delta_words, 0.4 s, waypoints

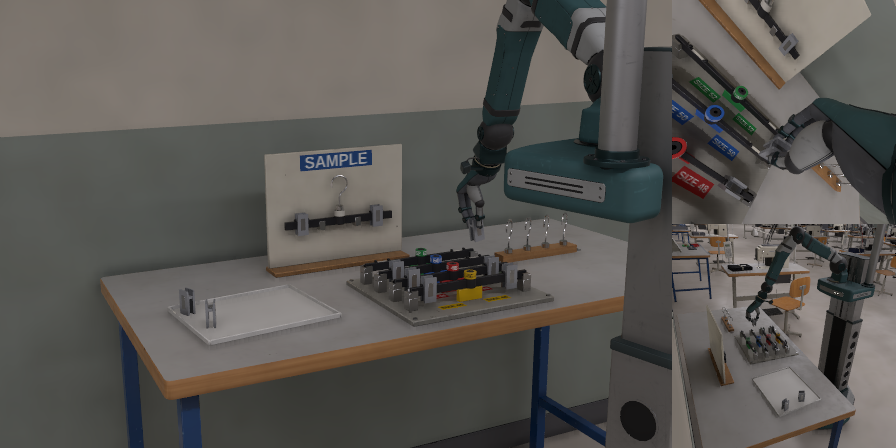R 320 446 1885, 15 98 -9, -39 14 91, 15, tips 15 30 124, 22 59 125, 4 61 125. Base. Camera 593, 0 23 97, 100 1 0

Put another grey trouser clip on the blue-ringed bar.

R down 4 away 5 cw 3 tipleft 2 close 15t503519494i498488495m500493497 B500500500
